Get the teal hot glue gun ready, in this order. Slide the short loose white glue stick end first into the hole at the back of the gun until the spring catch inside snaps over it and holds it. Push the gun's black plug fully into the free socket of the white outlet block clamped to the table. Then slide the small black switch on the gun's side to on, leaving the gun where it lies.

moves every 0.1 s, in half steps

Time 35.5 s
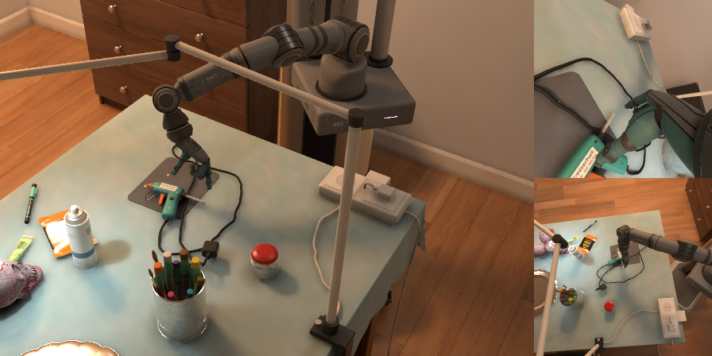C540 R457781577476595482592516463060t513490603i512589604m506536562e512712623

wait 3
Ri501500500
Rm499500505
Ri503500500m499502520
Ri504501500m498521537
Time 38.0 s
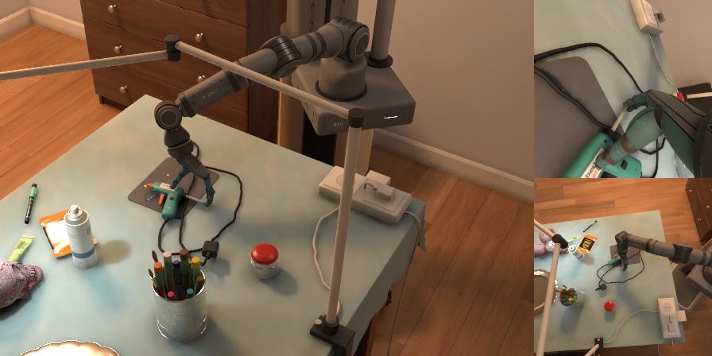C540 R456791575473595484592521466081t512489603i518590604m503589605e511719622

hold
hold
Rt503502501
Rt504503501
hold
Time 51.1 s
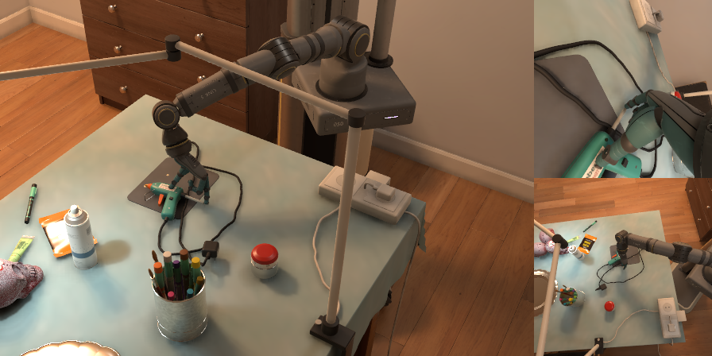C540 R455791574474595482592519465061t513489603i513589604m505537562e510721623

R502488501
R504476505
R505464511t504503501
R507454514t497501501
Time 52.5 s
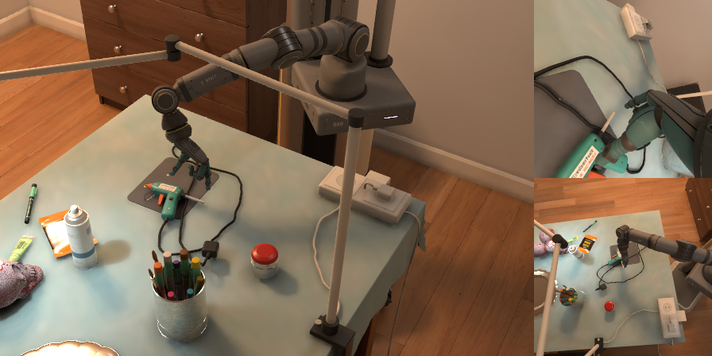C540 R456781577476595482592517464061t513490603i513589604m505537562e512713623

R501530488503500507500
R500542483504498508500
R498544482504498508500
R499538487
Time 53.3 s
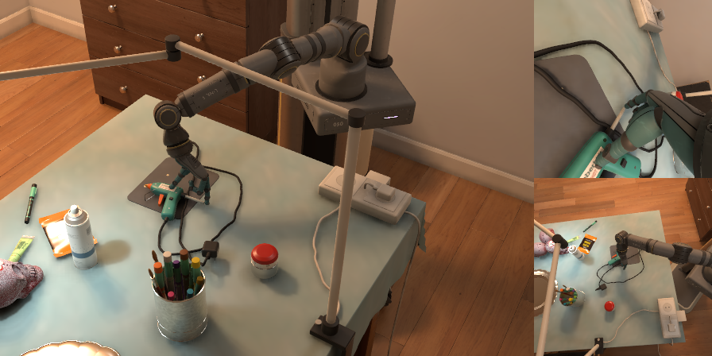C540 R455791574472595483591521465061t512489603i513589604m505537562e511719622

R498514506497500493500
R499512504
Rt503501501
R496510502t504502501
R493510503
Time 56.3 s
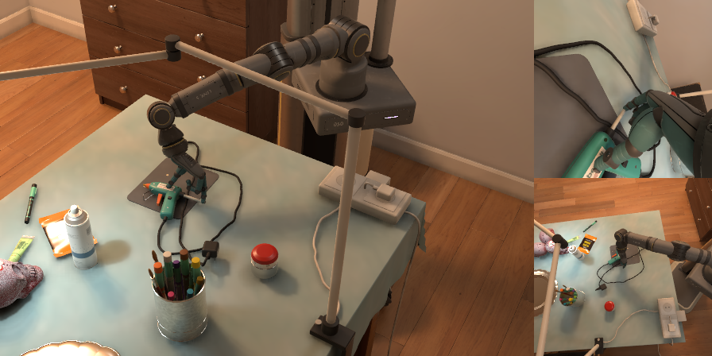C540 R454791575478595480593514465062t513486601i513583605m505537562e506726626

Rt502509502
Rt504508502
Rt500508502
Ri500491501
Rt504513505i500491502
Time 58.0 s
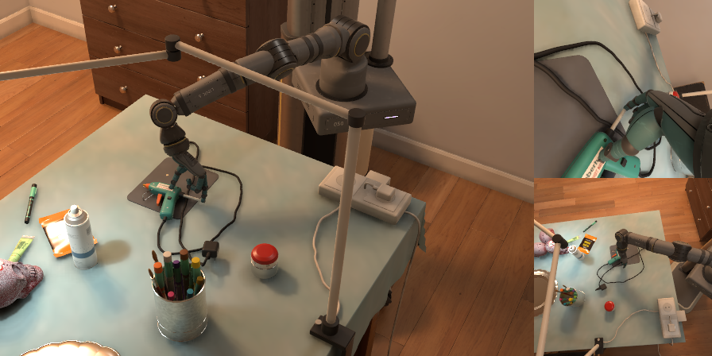C540 R454790575474595481592518465052t512496604i513583605m505537562e508722624

Ri501484501
hold
Rt506517502i500484502
hold
Rt506515502i500485503
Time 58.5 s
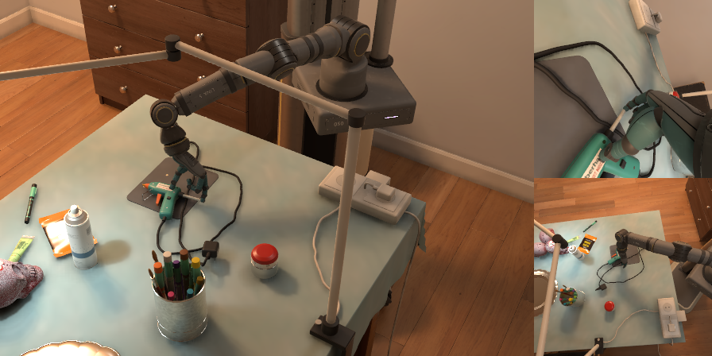C540 R454790575474595481592518465051t511496604i513582605m505537562e508722624

R501516503t506509502i500492503
Rt506506501i501495502
R502514501t506505501i501496501
R504512501t506504501i501497501
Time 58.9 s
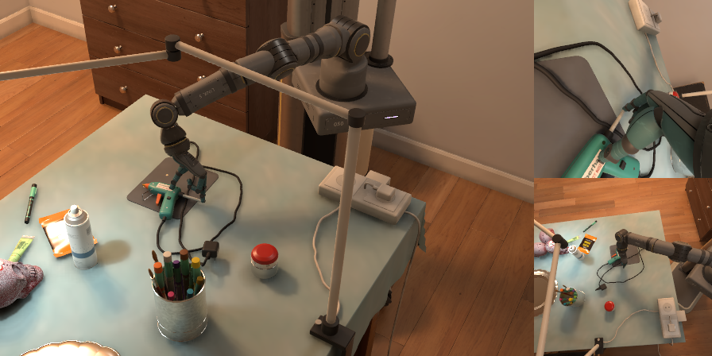C540 R455790575475595481592517465052t511495604i513581606m505537562e509722624

R503508499i500499500
R503502499t506504501i500501500
R503494499i500503499
R503484499t505503500i500504499
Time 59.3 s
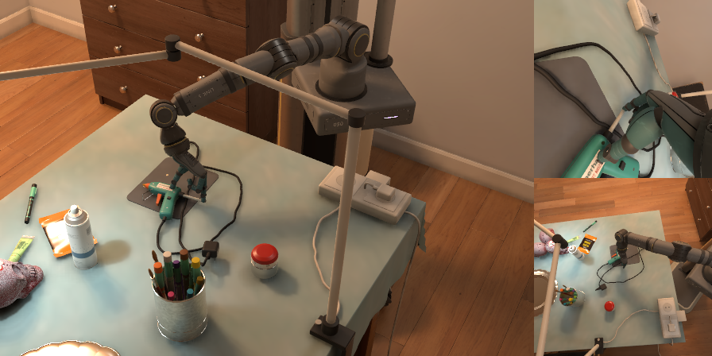C540 R455790575476595481592516465052t514495604i513582606m505537562e509722624

R504470505i500505499
R505458511t502500499i500506498
R507454514t498494499i500505498
R507458512t496493499
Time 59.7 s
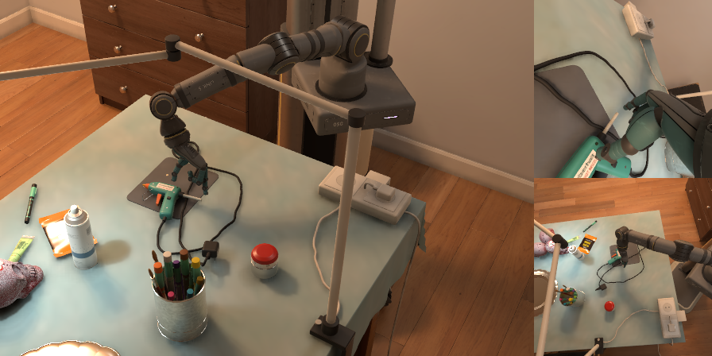C540 R456784576477595481592515465055t516494604i513585605m505537562e510717624

R504470508
hold
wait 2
R501498498
hold
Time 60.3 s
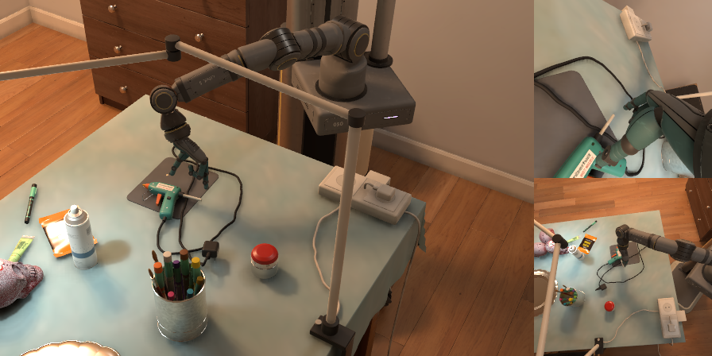C540 R456781577477595481592515465058t513490603i513585605m505537562e511714624

hold
hold
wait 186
Rm500500501
Ri501502499m499501511
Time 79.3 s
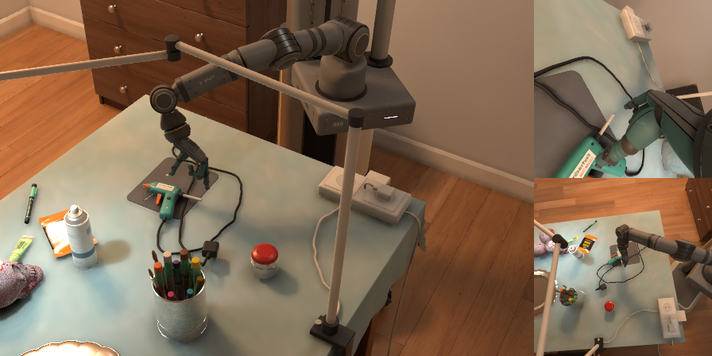C540 R456781577477595481592515465059t513490603i513587604m505537563e511714624

Ri503502500m498513530
Ri504502499m498539539
Ri503502499m499549530
Rm500537512
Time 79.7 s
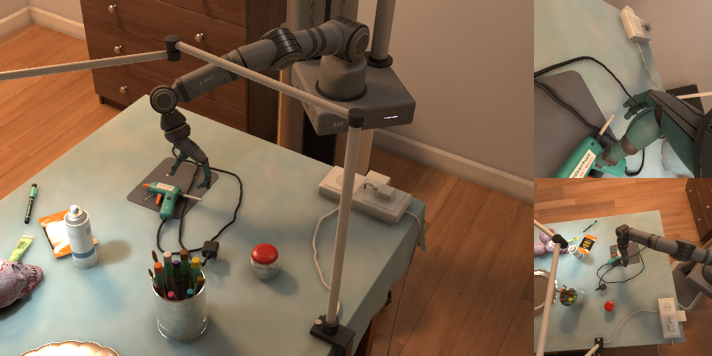C540 R456781577477595481592515465076t513490603i517588604m503568604e511714624

Ri501501500m500521501
hold
hold
Rm500502500
hold
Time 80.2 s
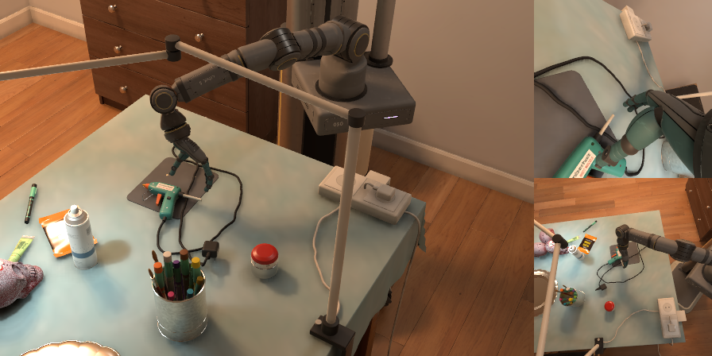C540 R456781577477595481592515465081t513490603i518589604m503589605e511714624

R501496496501494506500t500506501i500493501m500494500e502492501
R502488487499478516500m500494500
R502480479496464527500t500505501i500495501m500494500
R501474474496452534500
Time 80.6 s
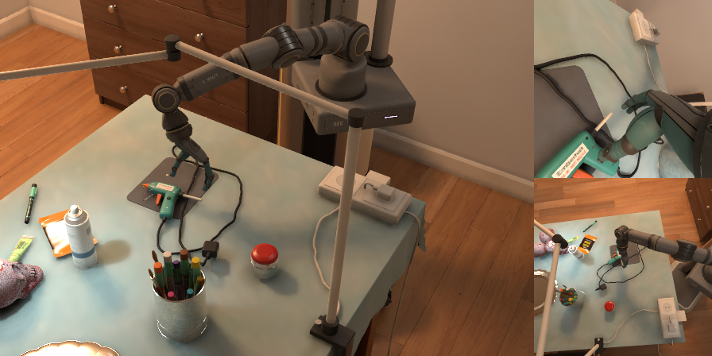C540 R456779575471593477594523476075t513495604i518583605m503583605e512712623

R502472472497448537500
R500470471498448535500
R502470472498448535500
R500470471499448533500
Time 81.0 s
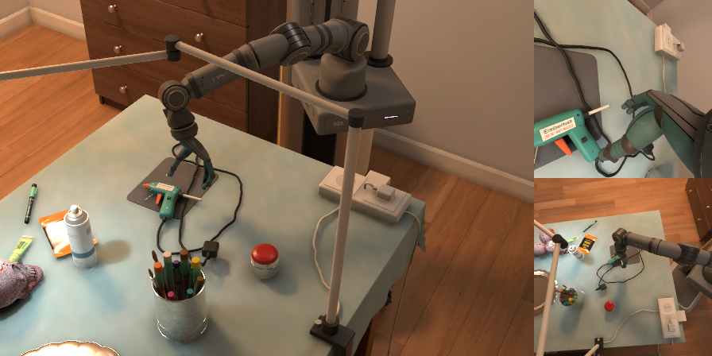C540 R455775571463587467592539499074t513496604i518583605m503583605e516709620

R502474472499446533500
R502476472502446533500
R502478472502446533500
R503480471503444531500
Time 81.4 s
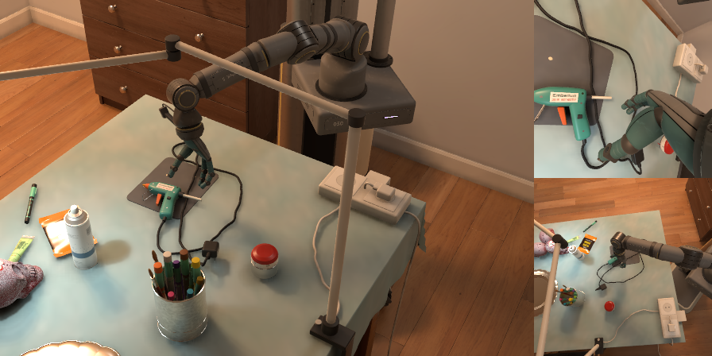C540 R456770565459579454577557529074t513496604i518583605m503583605e521706618

R503482471503444531500
R505484472506444531500
R506486470506446531500
R505488472507446529500
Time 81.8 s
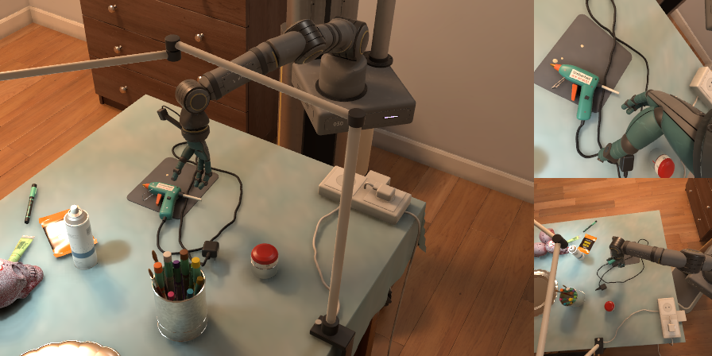C540 R456768560462573443554567551074t513496604i518583605m503583605e525704616

R506490470507444529500
R507492471507444529500
R509496470509444530500
R510498471510446528500
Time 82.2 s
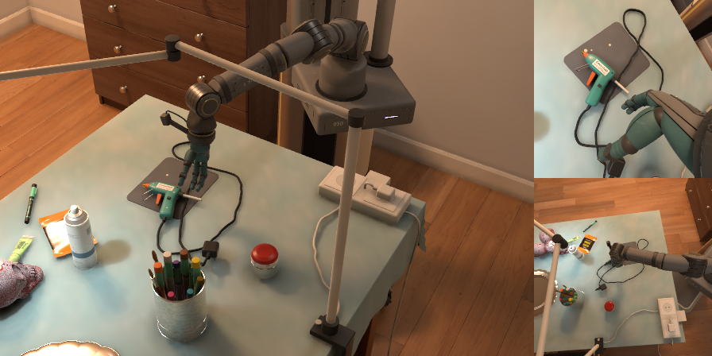C540 R458767555470570436524571566074t513496604i518583605m503583605e529703614

R509500470513446528500
R510502471513446528500
R511504469513444528500e530506484
R513506470513444528500e535510480
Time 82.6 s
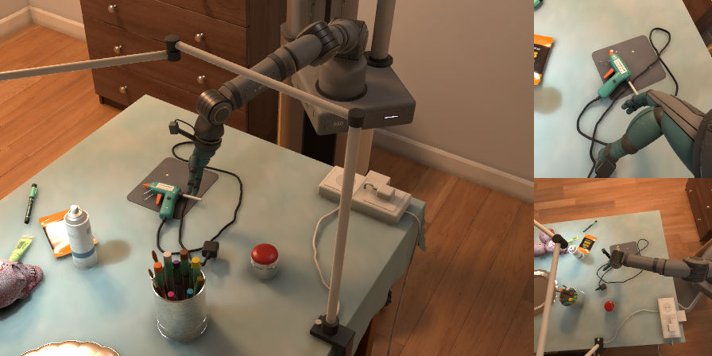C540 R459767550479571433492567573074t513496604i518583605m503583605e533703612

R514506468514444529500
R514510468515446527500
R516512470517446528500e534514482
R516514470517446528500e534516482
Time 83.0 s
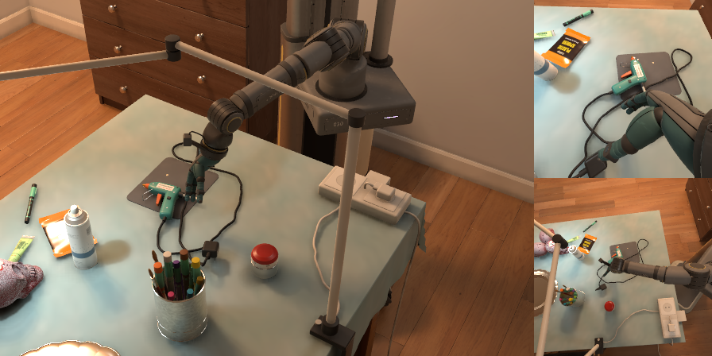C540 R462769546489574434460557571074t513496604i518583605m503583605e538705609

R519516469517448528500e537518481
R519518469519448530500e536520483
R520518467519448530500e535520485
R520522470521448529500e536526483
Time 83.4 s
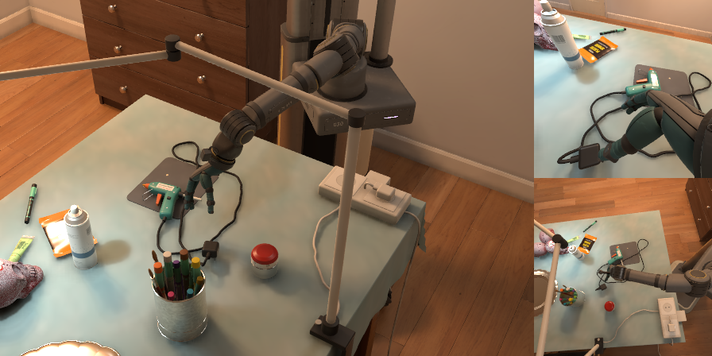C540 R465772541495579440432541560074t513496604i518583605m503583605e544708606

R521522469521448529500e535526485
R523522470521450529500e533524486
R523518470522450532500e533524486
R523512470522450532500e537524489
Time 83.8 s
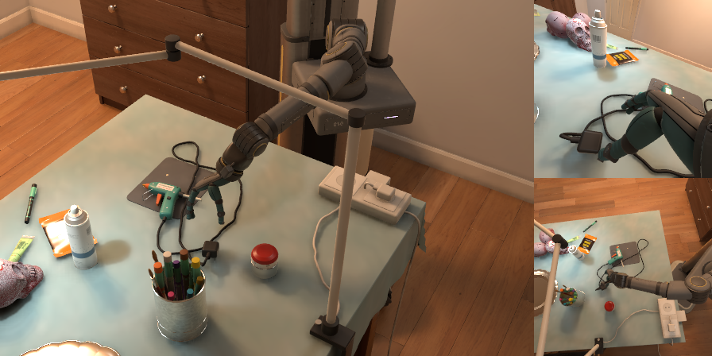C540 R469776536497586449412522542074t513496604i518583605m503583605e549712604

R526506469524450533500
R526502469524452533500
R522500474520460528500
R514500483514474519500
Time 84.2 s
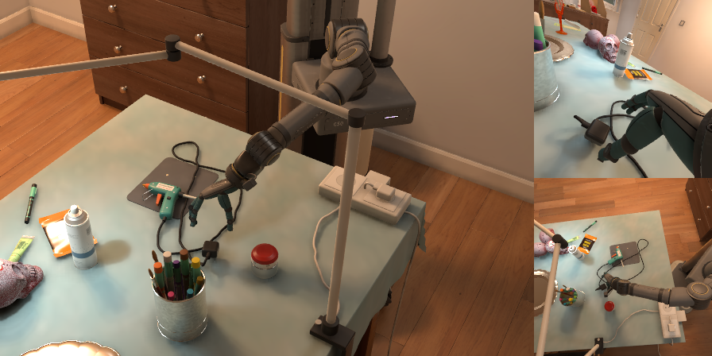C540 R472776532494590458402504521074t513496604i518583605m503583605e555715603

R508498491
hold
hold
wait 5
R496512485501496498500t500506500i500495500m500494500
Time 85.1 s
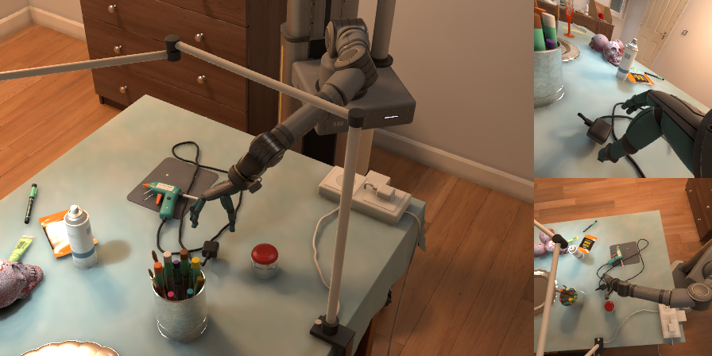C540 R473776531493591460401499516074t513496604i518583605m503583605e556716603

R490526472501494498500i500490500
R489538463501492498500t500506500i500496500m500495500
R491542467501494498500t500506500i500496500m500495500
R496538478t500507500i500497500m500498500
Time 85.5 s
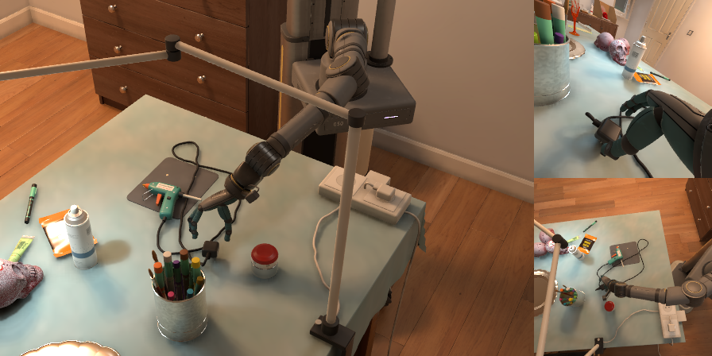C540 R472781527495592461401500513060t513503604i518576606m503576605e551721602

R496534488t501524498i500485499m500492499
R499532494t500502500i500499500m500499500
R499530497t500495500i500502500m500499500
R500522500
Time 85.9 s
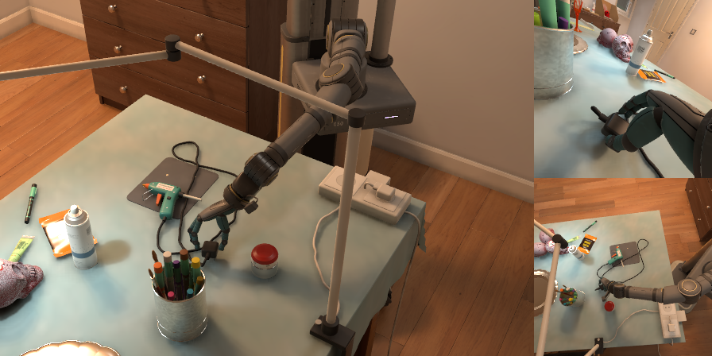C540 R472787525495592461401500512047t513511604i518570606m503572605e548726602

hold
hold
hold
Rt500504500i500498500m500497500
Rt500506500i500496500m500495500
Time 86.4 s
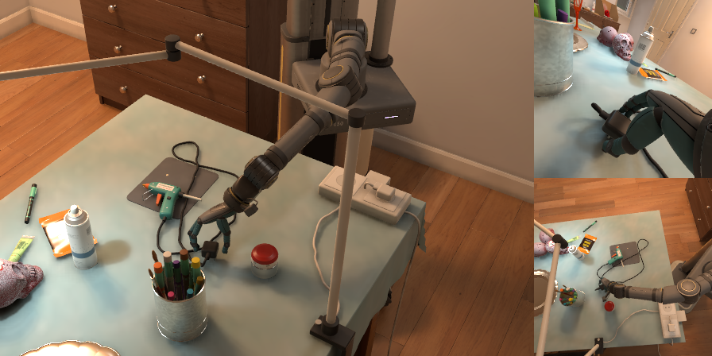C540 R471788525495592461401500512053t513506604i518572606m503572605e548727602

Ri500496500
Rt500505500i500495500m500495500
Rt500504500i500495500m500496500
Rt500504500i500495500m500495500
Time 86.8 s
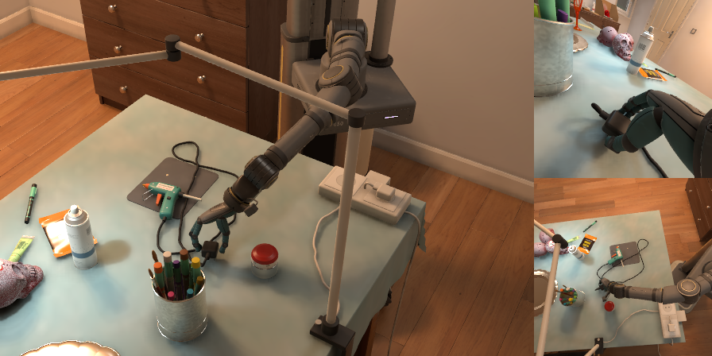C540 R471788525495592461401500512040t513513604i518566606m503566605e548727602

Rt500504500i500495500m500496500
Rt500504500i500494500m500496500
Rt500504500i500494500m500496500
Rt500499500i500499500m500501500
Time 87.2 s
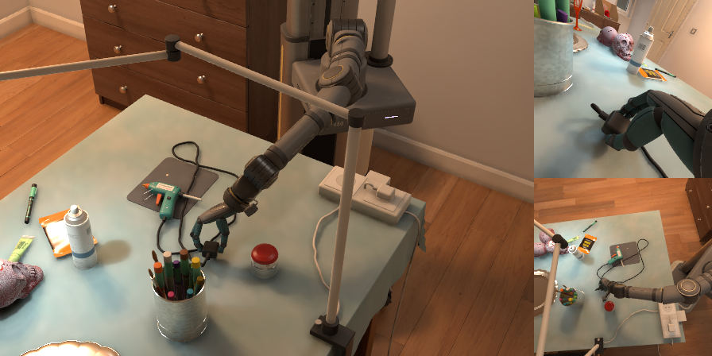C540 R471788525495592461401500512033t513515605i518561606m503561605e548727602

Rt501520495i500487496m500495498
Rt504538485i499475491m500488496
Rt506549472i499467484m501483493
Rt507547473m501484494
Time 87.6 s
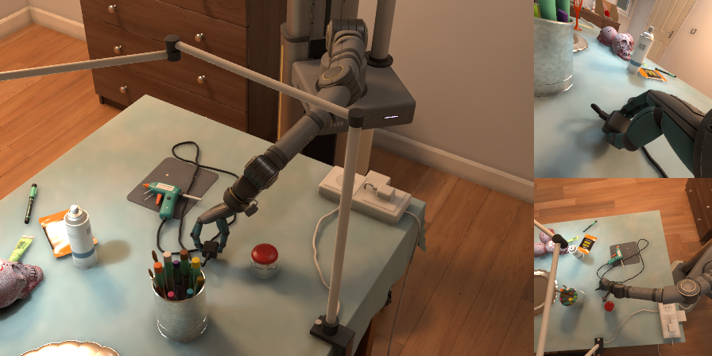C540 R472788525495592461401500512029t512519604i517560605m504561604e548727602

R500498500t507547472i499465483m501482493
hold
hold
hold
hold
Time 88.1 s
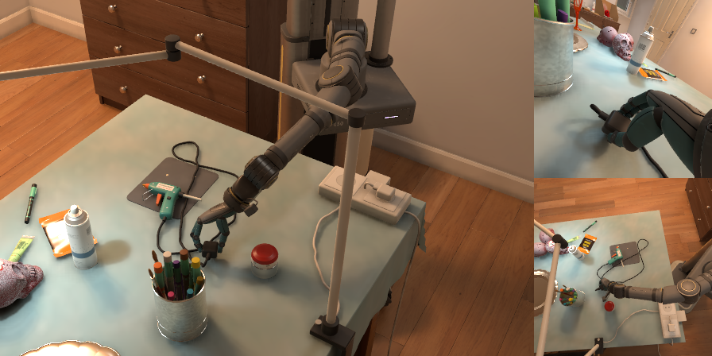C540 R471788525495592461401500512029t512519604i519560605m505561604e548727602

R505480503
R510458507
R526438515
R545430526500502500500
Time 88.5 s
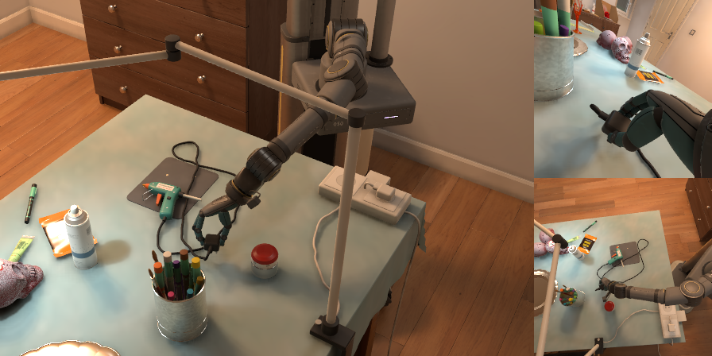C540 R474782526495592460401500512029t512519604i519560605m505561604e551723602

R563436538501510498500
R575446546501520498500
R578464548502532497500
R578480546502540497500
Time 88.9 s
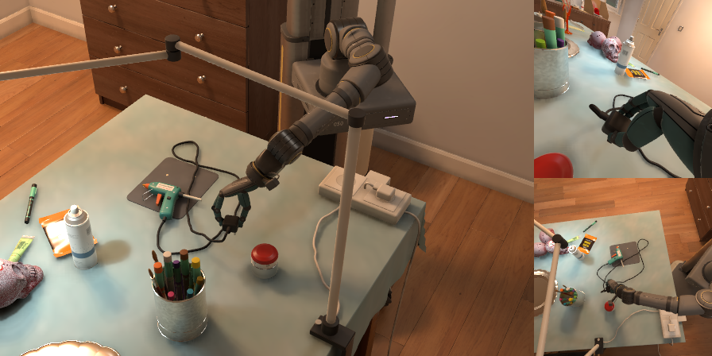C540 R485774533492592461403501523029t512519604i519560605m505561605e565714604

R575490543502546497500e578522509
R573496542502550497500e573536511
R573496542502550497500e564538509
R573498542504550498500t509547472m499481493
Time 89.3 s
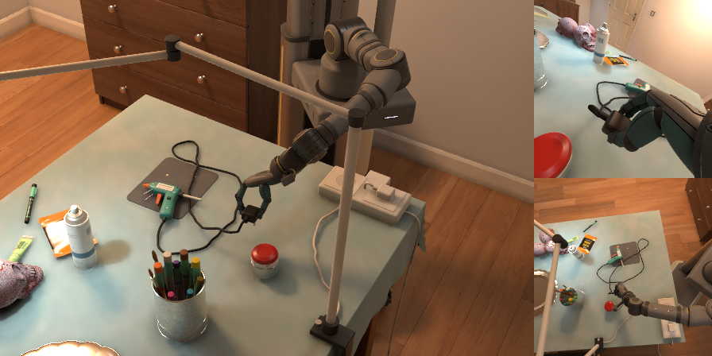C540 R496773540484592465412503547029t512519604i519560605m505561605e577717605

R573498542504550498500
R571498541504550498500
R571496541502550497500
R571496541502550497500
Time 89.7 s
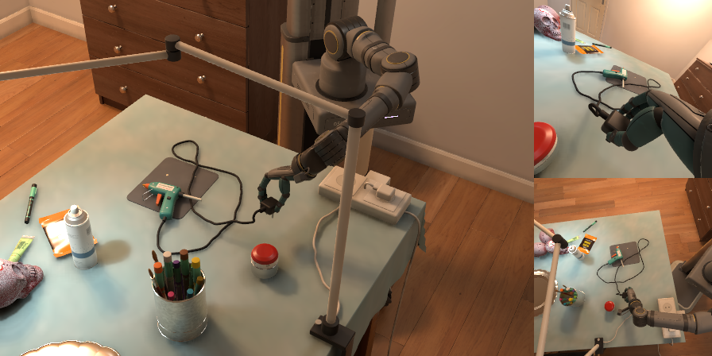C540 R508773547477593471428504569029t515518604i518560605m503560605e584720607

R571496541502550497500
R571496541503550495500
R571496541503550495500
R571496541503550495500
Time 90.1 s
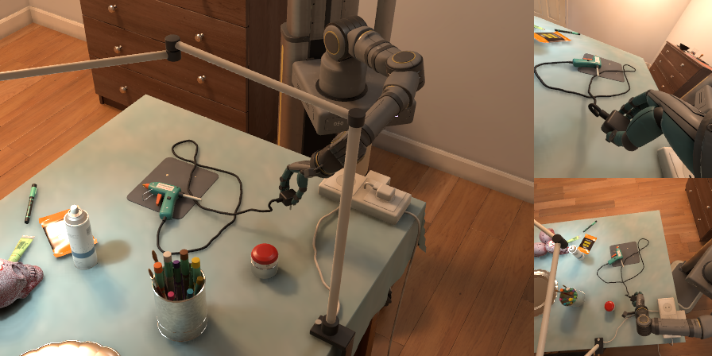C540 R519772554472594479449504586029t515518604i518560605m503560605e587720609

R571496541502550497500
R570496540502550497500
R570498540503550495500
R570498540503550495500
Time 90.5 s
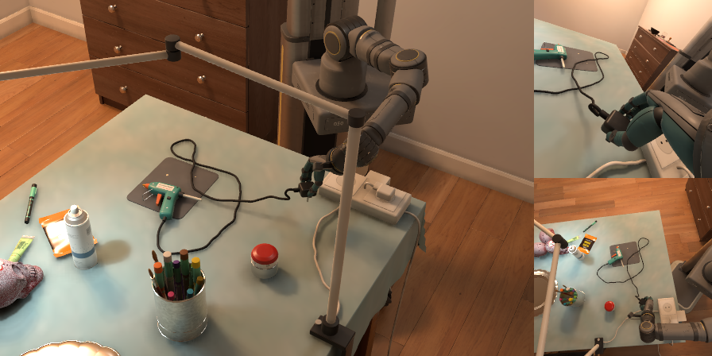C540 R530772561470595488475504597029t515518604i518560605m503560605e590720610

R570498540503550495500
R568496542502550497500
R568496542503550495500
R570496540503548495500
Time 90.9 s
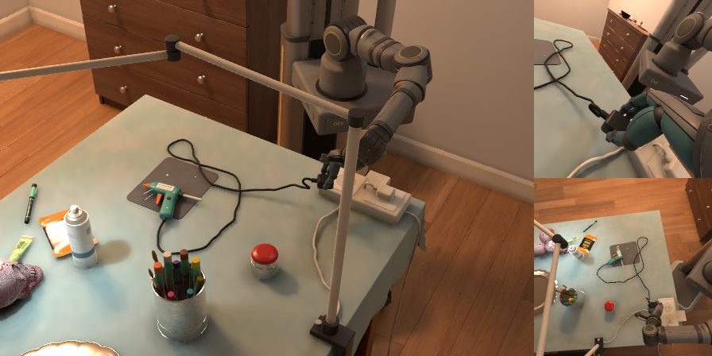C540 R542772568470595498502503600029t515518604i518560605m503560605e592718612

R570496540503548495500e511478512
R570496540502548497500e508464513
R567496540502550497500t505547471e503450517
R567496540502550497500e499442519
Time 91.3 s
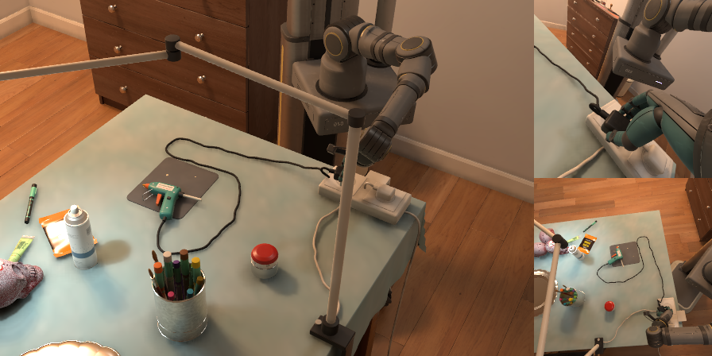C540 R553771575472596506529502596029t515518604i518560605m503560605e594714614

R568496542503550495500e501444523
R565496539503546495500e498446521
R546496529502534497500e497462515
R526498515e497478508
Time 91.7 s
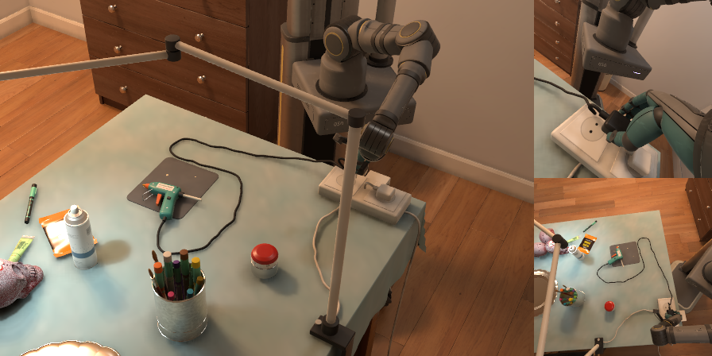C540 R562771581476596514550500586029t514518604i518560605m503560605e594705618

hold
hold
hold
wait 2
Rt505547472
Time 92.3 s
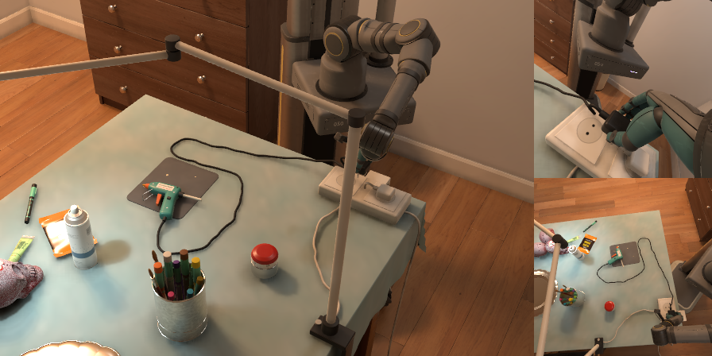C540 R563771581477596514552500586029t514518604i518560605m503560605e594704618

hold
hold
hold
R484504509
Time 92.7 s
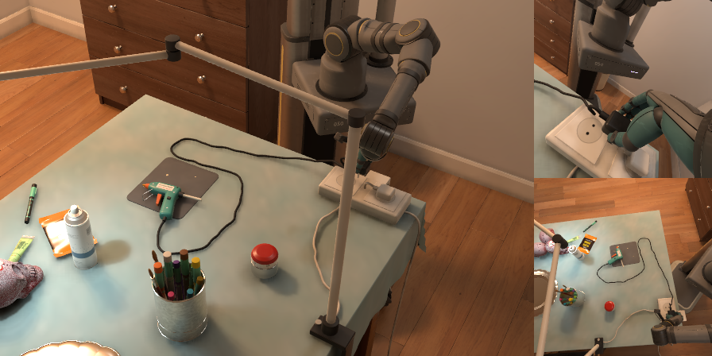C540 R563771581477596514552500586029t512518604i518560605m503560605e594704618

R469510518
R457514524
R453516526499498497500
R454518525
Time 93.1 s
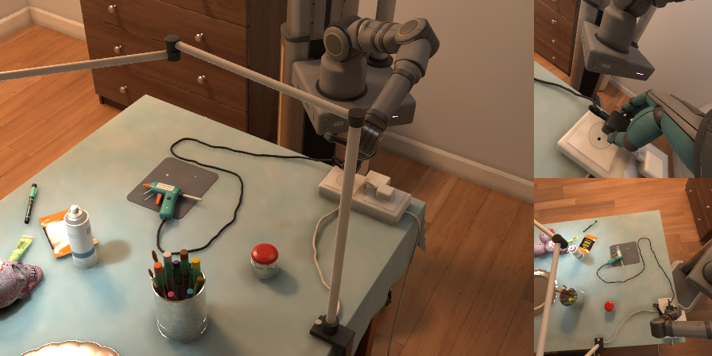C540 R557773585477596514551500586029t512518604i518560605m503560605e593704618

R460520524
R473522515
R486522507
R498518499
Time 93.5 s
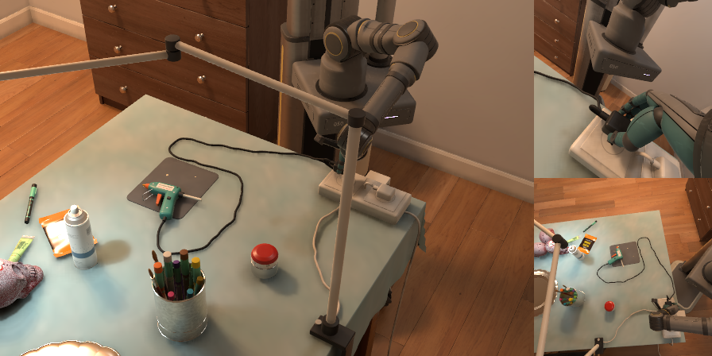C540 R553776587478596514551500586029t512518604i518560605m503560605e592704617

R509510494
R516506491
R518502491
R513502492
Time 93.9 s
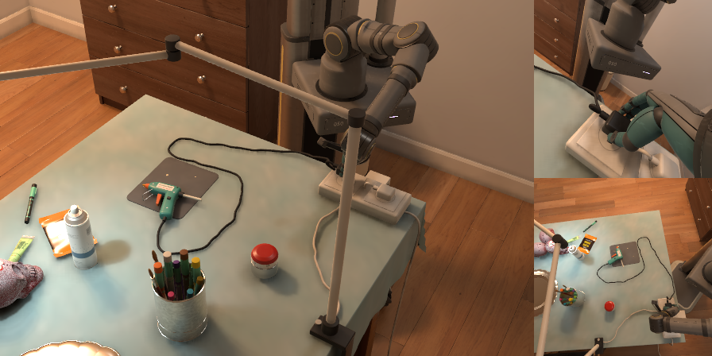C540 R555778586477596514551500586029t512518604i518560605m503560605e593705617

hold
R502500497
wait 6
R500502500
R500506500
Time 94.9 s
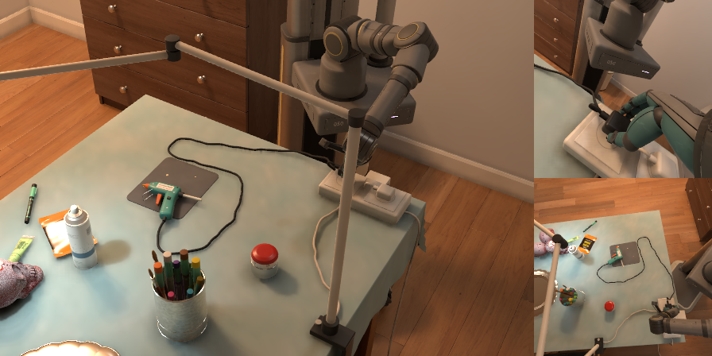C540 R555778585477596514551500586029t512518604i518560605m503560605e593706617

R500510500
R500510500
R500510500
R500512500
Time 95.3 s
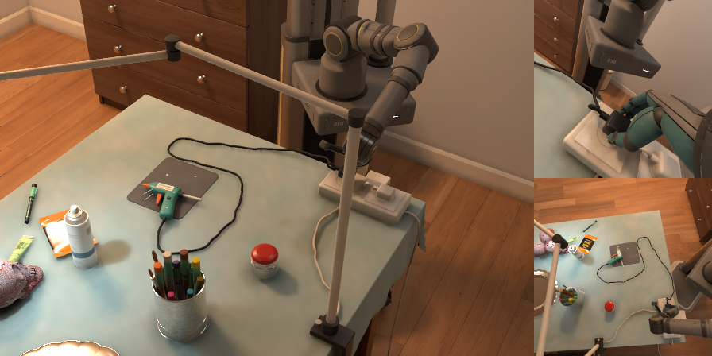C540 R556779585477596514551500586029t511518604i519559605m503561605e593706616

R498516499t509547472i499466484m502481492
R497520501
R497522501
R497520501
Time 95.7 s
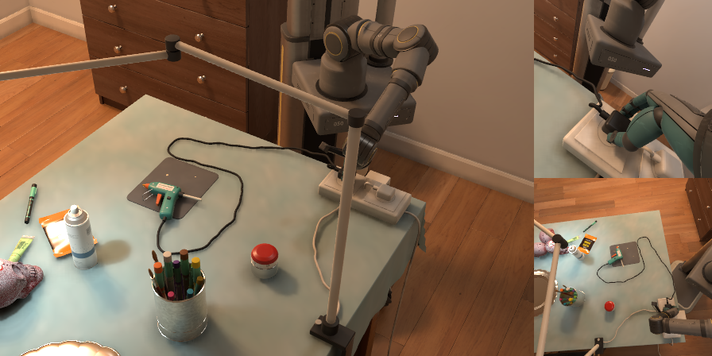C540 R556781585477596514551500586029t513518604i516560605m505560605e593707616

hold
hold
hold
R498512499
R498516499
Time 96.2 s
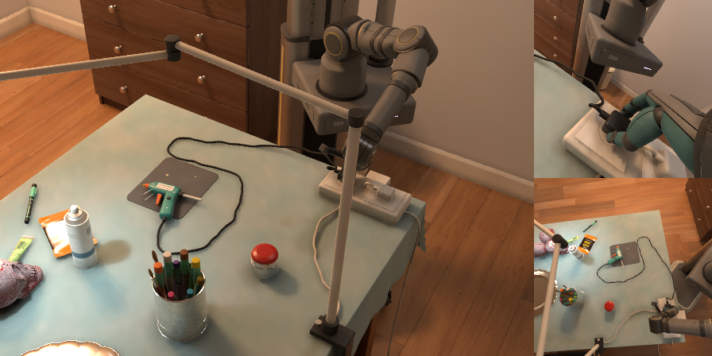C540 R556782585477596514551499586029t513518604i516560605m505560605e593708616

R498520499
R498524499
R498526499i500466484m499483493
R498528499
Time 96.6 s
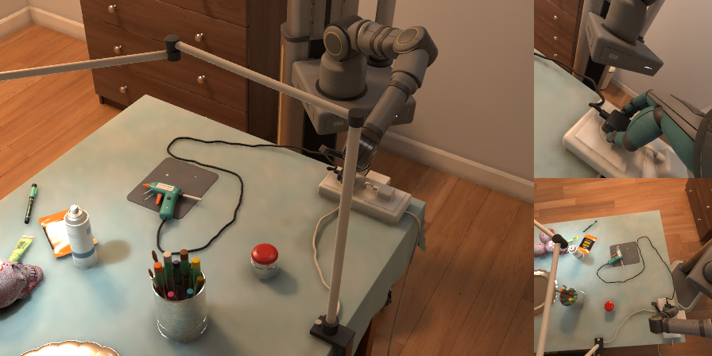C540 R556783585477596514551500586029t514518604i517560605m505560605e593708615

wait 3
R497524501
R497528501
hold
hold
R497528498
hold
